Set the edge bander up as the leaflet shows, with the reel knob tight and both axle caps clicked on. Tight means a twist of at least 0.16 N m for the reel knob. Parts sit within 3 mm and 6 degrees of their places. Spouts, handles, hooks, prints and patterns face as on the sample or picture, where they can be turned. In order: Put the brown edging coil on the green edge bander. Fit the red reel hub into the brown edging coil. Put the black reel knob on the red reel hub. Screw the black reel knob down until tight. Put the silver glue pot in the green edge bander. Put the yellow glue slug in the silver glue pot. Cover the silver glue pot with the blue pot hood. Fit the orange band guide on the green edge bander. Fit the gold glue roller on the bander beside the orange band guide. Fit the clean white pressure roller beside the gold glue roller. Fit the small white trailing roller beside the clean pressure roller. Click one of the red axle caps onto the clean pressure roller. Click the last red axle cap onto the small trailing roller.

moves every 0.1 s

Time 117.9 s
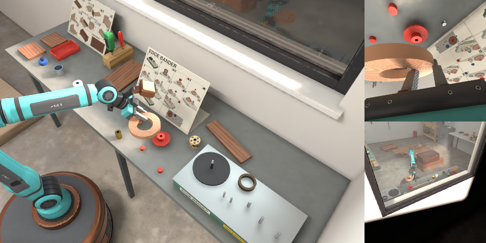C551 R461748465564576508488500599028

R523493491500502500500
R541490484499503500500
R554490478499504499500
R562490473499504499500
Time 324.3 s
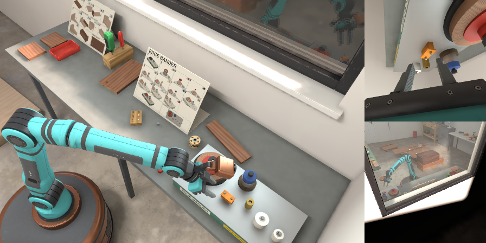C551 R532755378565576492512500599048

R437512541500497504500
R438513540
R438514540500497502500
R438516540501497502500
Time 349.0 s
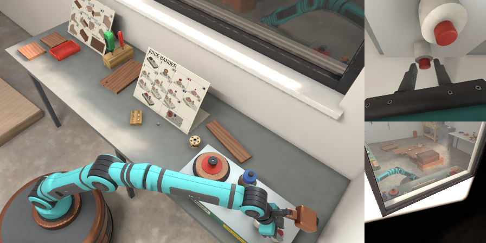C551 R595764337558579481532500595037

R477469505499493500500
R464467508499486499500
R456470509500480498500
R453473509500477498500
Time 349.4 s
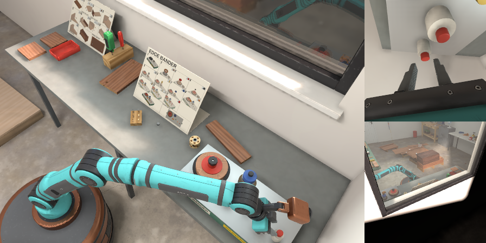C551 R587755339560579486522501598037

R455479508500476498500
R458482508500476498540
R460484506501476498540
R460484506501476498540
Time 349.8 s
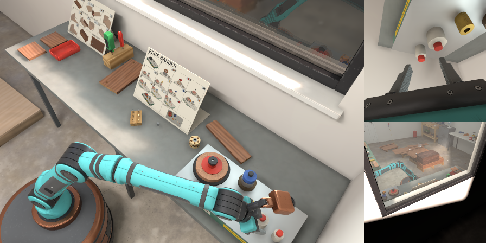C551 R572749342564577504493501600071

R461485506501475499540
R461486505501475499532
R461486505501475499500
R460487505501476500500
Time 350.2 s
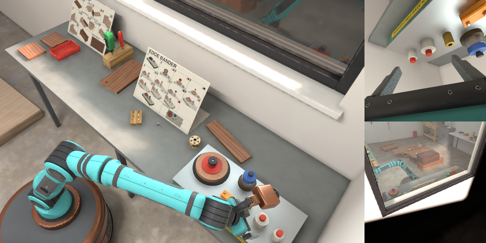C551 R560745344561576521467501594110

R458486505500476500500
R457485505500476501500
R455485505500476501500
R455484505500476501500
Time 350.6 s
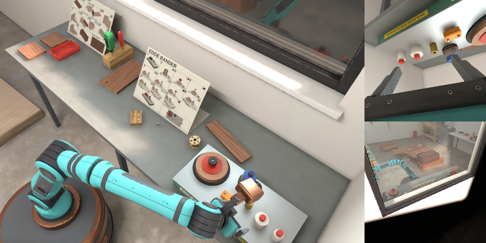C551 R548741346554576536444501583110

R455483506501479501500
R458482505501481501500
R465483505501486501500
R472484503500489500500
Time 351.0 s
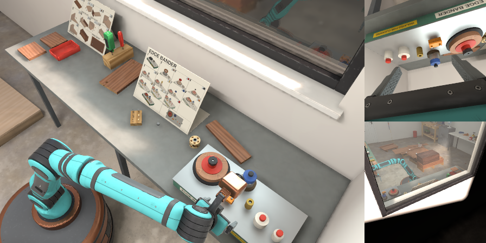C551 R537737347546576545430500571110

R482489502
hold
hold
hold
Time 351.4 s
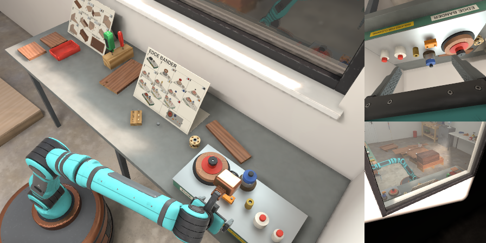C551 R532734348544576547426500567110

hold
hold
hold
hold
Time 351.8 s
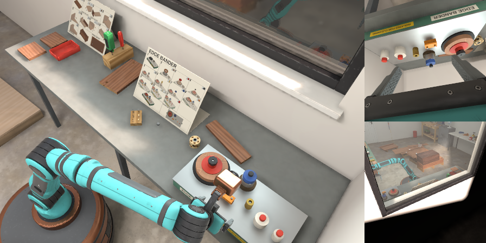C551 R532734348544577547426500567110

hold
hold
hold
hold
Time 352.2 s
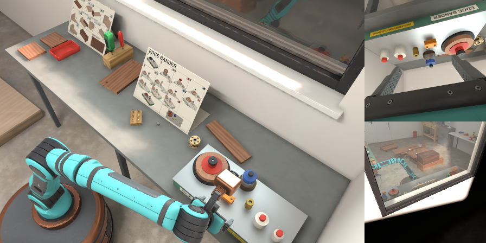C551 R532734348544577547426500567110

done
